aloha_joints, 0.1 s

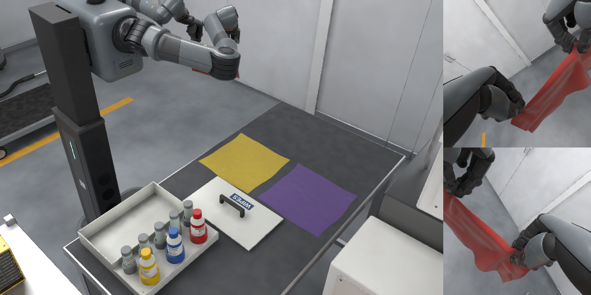R joints 38 78 -41 131 63 -56 30, 535 -169 248, 3 0 -100, 83 56 2, 0, tips 15 40 124, 24 53 125, 6 50 126, -14 43 56. L joints 67 38 -70 129 40 -106 104, 472 -22 255, 0 0 -100, -99 -17 1, 0, tips 15 -44 123, 24 -51 124, 6 -51 125, -14 -43 56. Torso joints 730. Base. Camera -628 -1340 1039, 54 56 -63, 72 -69 0
[1.170, 0.667, -1.220, 2.243, 0.702, -1.852, 1.813, 0.00, 0.015, -0.044, 0.123, 0.024, -0.051, 0.124, 0.006, -0.051, 0.125, -0.014, -0.043, 0.056, 0.658, 1.361, -0.715, 2.282, 1.103, -0.984, 0.519, 0.00, 0.015, 0.040, 0.124, 0.024, 0.053, 0.125, 0.006, 0.050, 0.126, -0.014, 0.043, 0.056, 0.730, 0.000, 0.000, 0.000]

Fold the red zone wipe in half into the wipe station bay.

[1.171, 0.664, -1.220, 2.240, 0.703, -1.853, 1.813, 0.00, 0.022, -0.074, 0.107, 0.023, -0.038, 0.117, 0.006, -0.035, 0.116, -0.013, -0.043, 0.056, 0.657, 1.362, -0.714, 2.280, 1.106, -0.982, 0.516, 0.00, 0.021, 0.075, 0.107, 0.023, 0.035, 0.117, 0.006, 0.032, 0.115, -0.013, 0.043, 0.056, 0.730, 0.000, 0.000, -0.035]
